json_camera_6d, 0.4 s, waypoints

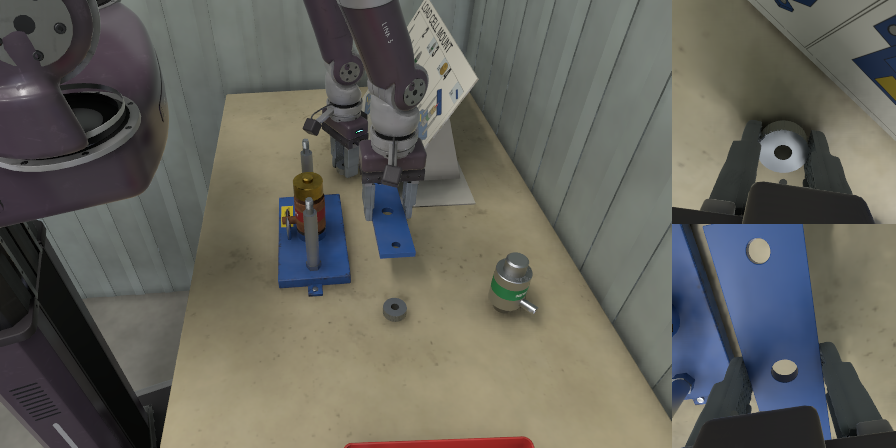R 85 -24 805, 1 74 67, 100 -6 5, 54. L 19 -124 1033, 2 74 67, 56 54 -62, 35. Base. Camera 618, -2 -75 -67
{"right": {"position": [0.085, -0.024, 0.805], "rotation": [-0.078, -0.667, 0.741, 0.997, -0.060, 0.051], "gripper": 0.054}, "left": {"position": [0.019, -0.124, 1.033], "rotation": [0.825, -0.389, 0.410, 0.565, 0.544, -0.620], "gripper": 0.035}, "base": [0.000, 0.000, 0.000]}

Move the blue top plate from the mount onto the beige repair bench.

{"right": {"position": [0.086, 0.007, 0.833], "rotation": [-0.078, -0.673, 0.736, 0.997, -0.064, 0.048], "gripper": 0.036}, "left": {"position": [0.019, -0.124, 1.033], "rotation": [0.825, -0.389, 0.410, 0.565, 0.544, -0.621], "gripper": 0.025}, "base": [0.000, 0.000, 0.000]}
